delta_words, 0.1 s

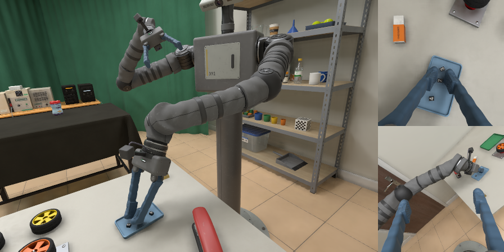R -95 -40 777, 35 51 -79, -90 41 -13, 124. L -159 354 397, -33 86 -38, -75 0 66, 13. Camera 1178, -2 30 95, 100 6 0

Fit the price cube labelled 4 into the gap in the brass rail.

L right 11 up 10 away 7 tipaway 3 ccw 3 tipright 3
